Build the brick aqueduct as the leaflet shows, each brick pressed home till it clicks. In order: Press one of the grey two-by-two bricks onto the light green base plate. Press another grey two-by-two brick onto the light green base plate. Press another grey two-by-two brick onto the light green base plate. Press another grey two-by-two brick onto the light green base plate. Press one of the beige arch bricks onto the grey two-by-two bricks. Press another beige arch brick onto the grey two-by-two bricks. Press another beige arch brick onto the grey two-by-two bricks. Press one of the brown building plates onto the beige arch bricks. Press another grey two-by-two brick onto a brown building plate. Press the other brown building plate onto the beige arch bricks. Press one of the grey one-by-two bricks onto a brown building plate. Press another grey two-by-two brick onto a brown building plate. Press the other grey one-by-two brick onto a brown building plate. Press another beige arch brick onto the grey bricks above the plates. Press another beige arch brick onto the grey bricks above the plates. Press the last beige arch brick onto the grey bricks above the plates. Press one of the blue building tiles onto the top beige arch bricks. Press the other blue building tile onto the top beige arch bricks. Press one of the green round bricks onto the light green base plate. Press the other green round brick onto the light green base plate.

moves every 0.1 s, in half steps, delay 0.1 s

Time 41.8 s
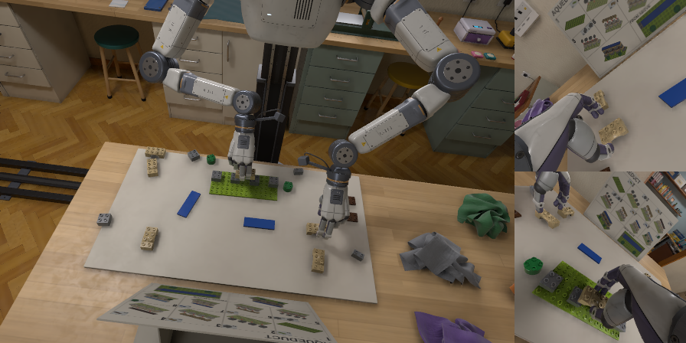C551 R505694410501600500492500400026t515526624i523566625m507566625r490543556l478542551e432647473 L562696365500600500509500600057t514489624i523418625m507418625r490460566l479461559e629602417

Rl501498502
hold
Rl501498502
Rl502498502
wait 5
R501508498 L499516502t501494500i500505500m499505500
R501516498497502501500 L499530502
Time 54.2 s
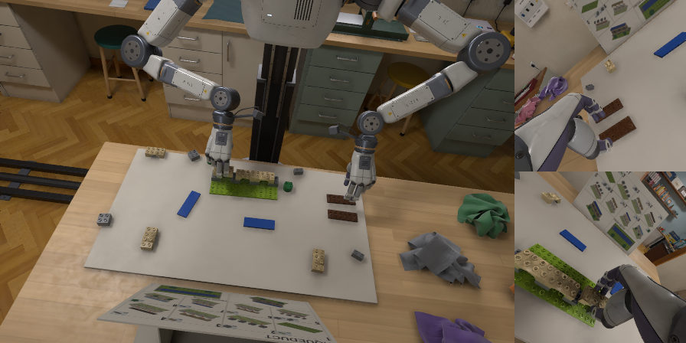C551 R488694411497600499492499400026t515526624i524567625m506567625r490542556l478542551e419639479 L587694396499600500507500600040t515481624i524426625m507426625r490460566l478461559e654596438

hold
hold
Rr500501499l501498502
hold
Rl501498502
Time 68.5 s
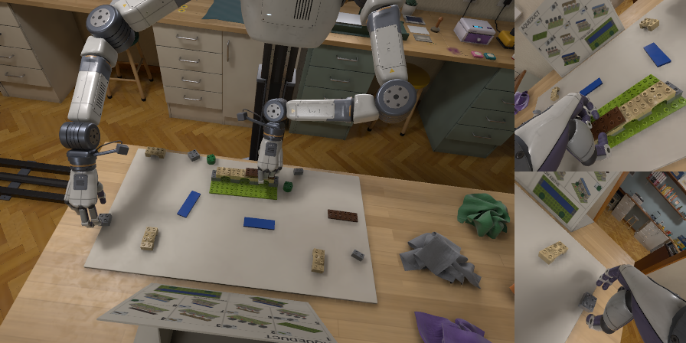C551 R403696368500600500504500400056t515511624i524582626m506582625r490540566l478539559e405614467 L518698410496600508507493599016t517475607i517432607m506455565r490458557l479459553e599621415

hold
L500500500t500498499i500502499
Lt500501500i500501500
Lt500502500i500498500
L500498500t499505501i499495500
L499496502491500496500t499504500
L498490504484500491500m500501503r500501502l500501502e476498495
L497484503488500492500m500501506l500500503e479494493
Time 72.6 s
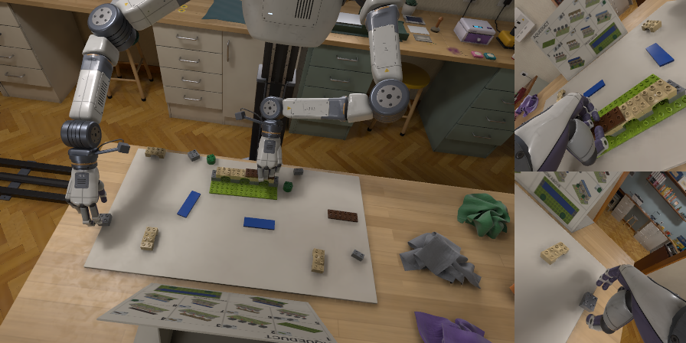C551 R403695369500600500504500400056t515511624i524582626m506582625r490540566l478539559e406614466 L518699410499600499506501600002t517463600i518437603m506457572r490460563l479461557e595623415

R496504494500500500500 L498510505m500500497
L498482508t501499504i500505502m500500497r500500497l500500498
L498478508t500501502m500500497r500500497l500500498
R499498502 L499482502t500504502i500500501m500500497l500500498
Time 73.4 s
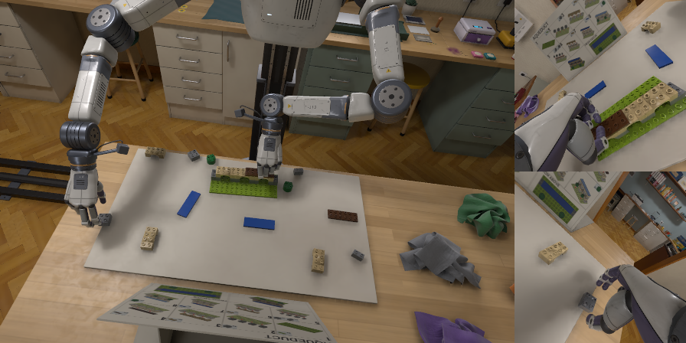C551 R403696368500600500504500400056t515511624i524582626m506582625r490540566l478539559e405614467 L518696410500600501506499600002t517465606i518440608m506457571r490460563l479461557e596622415

R500504500t500505500i500495500m500495500 L500498500t500506500i499495500m500500502r500500502l500500502e500492496
R501516503 L513492495t499514500i498486499r500500502e512486492
R502530501t500505500i500495500m500495500 L533486486e532480493
R503538499t500504500i500495500m500495500 L562490471500502500500e563472496
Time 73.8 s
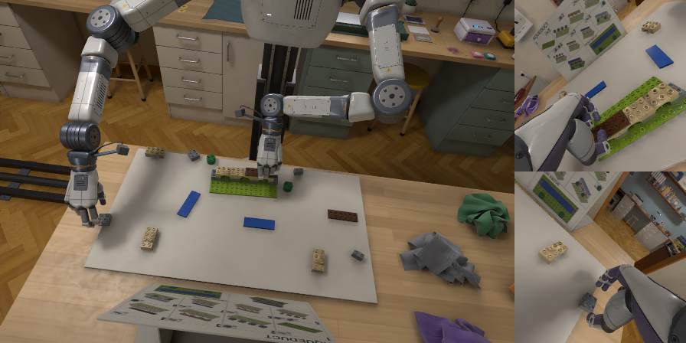C551 R403697368500600500504500400049t515514624i524578626m506578625r490540566l478539559e406615466 L519695410500600501506499600013t517473607i517433608m506457574r490460565l478461559e597620414

R501532498t500504500i500495500m500496500 L586496460t500504500e587466502
R500524500t500504500i500494500m500496500 L603502453500502500500t500502500e601462511
R502514501t500504500i500494500m500496500 L609504453e602460518
Rt500504500i500494500m500496500 L609504453500502500500e599458523
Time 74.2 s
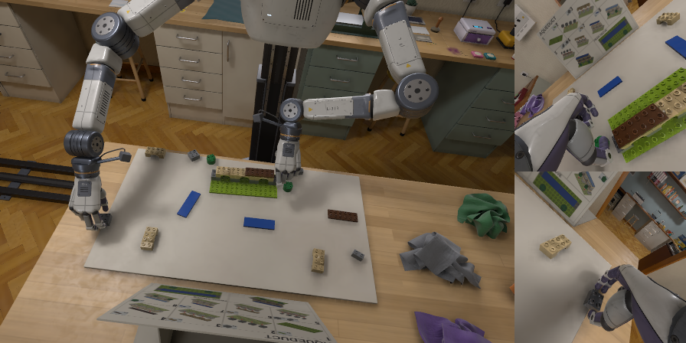C551 R403703368500600500504500400038t515519624i524572626m506573625r490540566l478539559e409618465 L534694403500600501508499600026t517482607i516425607m506457574r490460566l478461559e613614414

Rt500504500i500494500m500496500 L609504453500502500500e594460530
Rt500504500i500494500m500496500 L608504451500502500500e588458534
R498500499t499500500i500499500m500496501 L608504451500502500500e580458537
Rm500496500 L608504451e572462540
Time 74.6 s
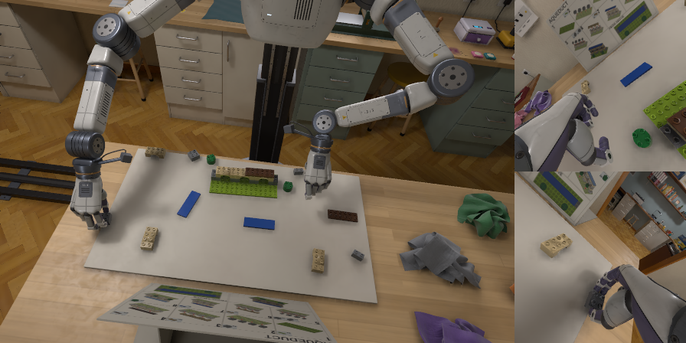C551 R403704368500600500504500400030t515522625i524566626m506568625r490540566l478539559e409619464 L556695393500600501509499600026t516482607i516425607m506457574r490460566l478461559e632606420

R500500500t500507499i499495499m500498499 L608506452500502500500e565464541
R500494500t502519495i499489497m500494497r500500498l501500498 L602514454500502500500e551474537
R500484500t503530491i498485495m500490495r500500497 L589524459e537486530
R500466500t503532489i498483494m500487494l501500497 L558536474e516506518
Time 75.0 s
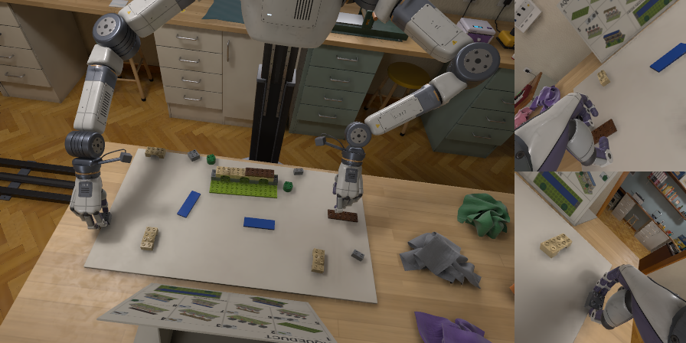C551 R403704368500600500504500400027t515523624i524565626m506566625r490540566l479539559e409619464 L578696384500600501510499599026t516482607i516425607m506457574r490460566l478461559e645598428

R499458502i497483494r500500497 L525540489500502500500e497516503
R499470502m499487495r500500497l500500498 L503528499
R497488501t504530490r500500497l500500498
R501498498r500500497l500501498
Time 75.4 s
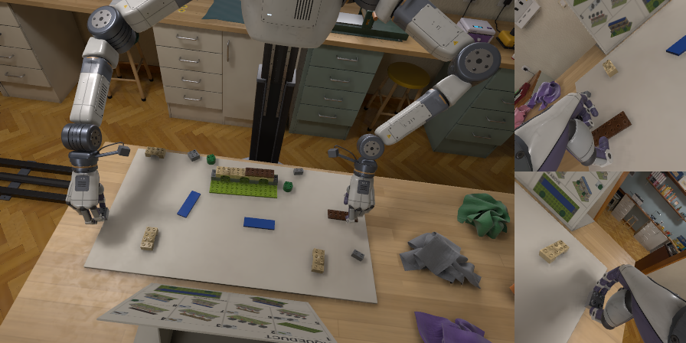C551 R403697368499600500504500400026t514524624i524564626m507566625r490540562l479539556e406615467 L586703380500600501512499599026t516482607i516425607m506457574r490460566l478461559e646600430

L500500500
Rr500501497l500501498
hold
L500502500
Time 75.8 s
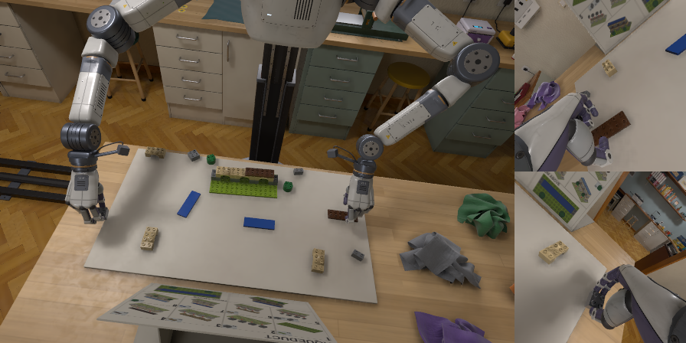C551 R403697368500600500504500400026t515524624i524564626m506566625r491540559l479540553e406615467 L586703380500600501511499599026t516482607i516425607m506457574r490460566l478461559e646600430

Rr499501499l500501499 L500516500
L500530500
L500536500
Rr500501499l500501499 L500532500
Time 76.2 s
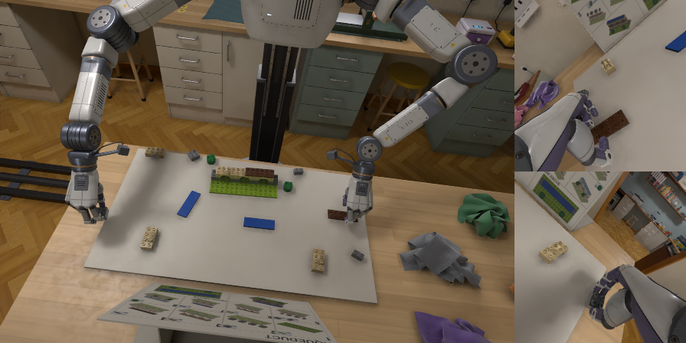C551 R403697368500600500504500400026t515524624i524564626m506566625r490541557l478541552e406615466 L586706380500600501511499599026t516482607i516425607m506457574r490460566l478461559e645602430

L500522500
L500512500
L500506500
hold
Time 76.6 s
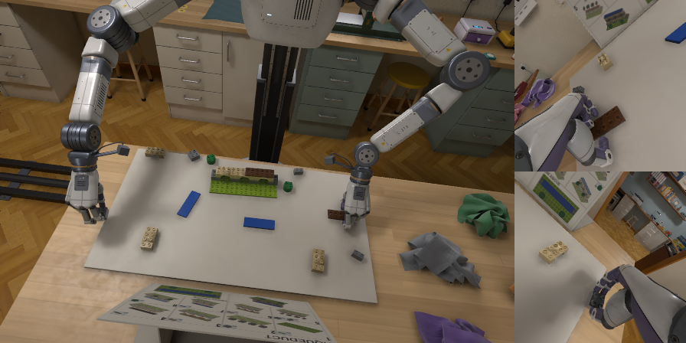C551 R403697368500600500504500400026t515524624i524564626m506566625r490542556l478542551e406615466 L586711380500600501511499599026t516482607i516425607m506457574r490460566l478461559e644605430

hold
L500502500500500500500t501489500i501510501
Lt500497499i500502500m500500499
Lt500496499i500503499m500500497r500500498l501499498
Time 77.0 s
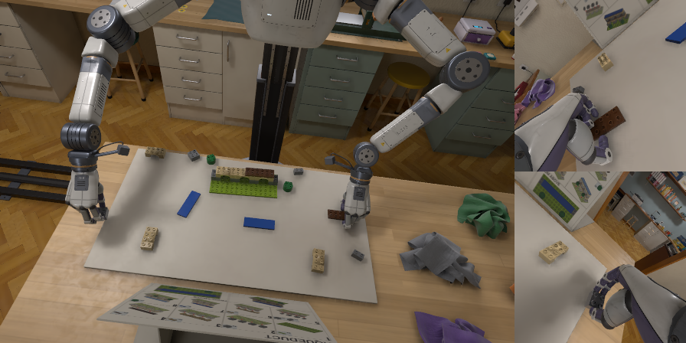C551 R403697368500600500504500400026t515524624i524564626m506566625r490542556l478542551e406615466 L586711380500600500511500599019t517477607i517429607m506457574r490460566l478461559e644606430

Lt500499499i500501499r500500497l501499497
Lm500500497r500500497
Lt500498500i500502500m500500497r500500497l500500498
Lt500498500i500503500m500500497r500500497l500500498
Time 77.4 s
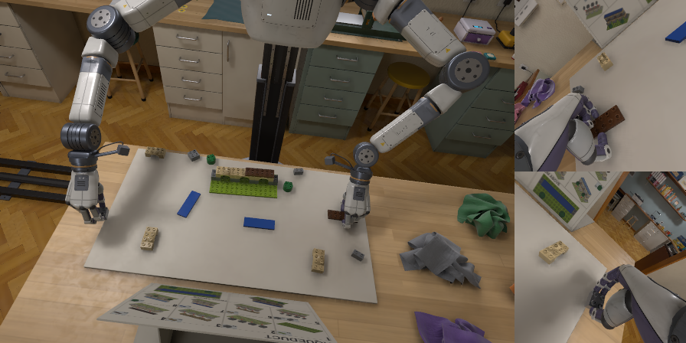C551 R403697368500600500504500400026t515524624i524564626m506566625r490542556l478542551e406615466 L586711380500600500511500599017t517475606i517430606m506457571r490460563l479460557e644606430

Lm500500497l500500498
Lt500497500i500503500m500500497r500499497l501499498
Lm500500497l501499498
Rt505531489r500501500 L499498502t501497499i501503499m500499498l500499498
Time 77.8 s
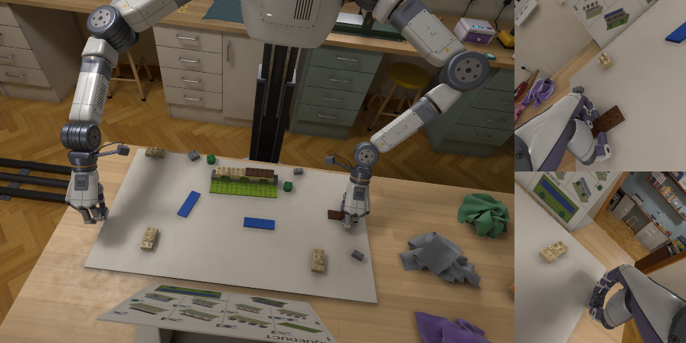C551 R403697368500600500504500400026t515524624i524564626m506566625r490542556l478542551e406615466 L586711380500600500511500599015t517474606i517431607m506457567r490460559l479460554e644606430

L500490500m500499498r500499499
L500484500i501504499
L501480498r500499499
L500476500e505482498
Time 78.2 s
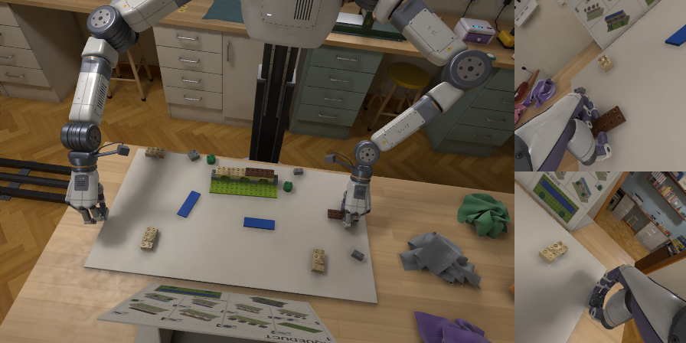C551 R403697368500600500504500400026t516524624i524565626m506566625r490543556l478542551e406615466 L586709380500600500511500599016t517474606i518432607m506456564r490459558l478459552e644605430

L500468500e506476496
L500470500
hold
L500496500
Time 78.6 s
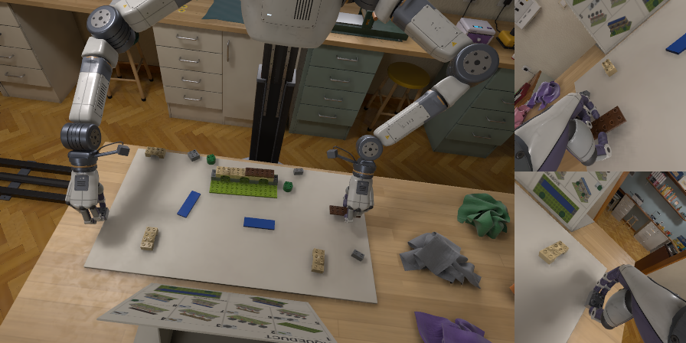C551 R403697368500600500504500400026t516524624i524565626m506566625r490543556l478542551e406615466 L586703380500600500511500599016t517474606i518432607m506456564r490458558l478459552e646601430

hold
hold
L480496506
L458492514500498500500
L429488525
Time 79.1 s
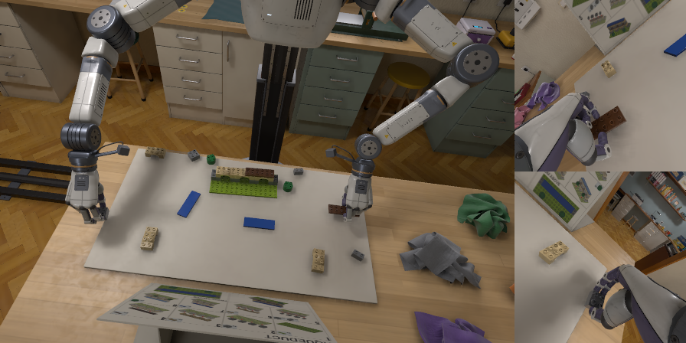C551 R403697368500600500504500400026t516524624i524565626m506566625r490543556l478542551e406615466 L582703381500600500511500599016t517474606i518432607m506456564r490458558l478459552e645601429

L406486532502498501500e456516467
L393484537504498502500e443520461
Rt503530489m500488495 L390482538e435522459
L390482540502496501500e429528463
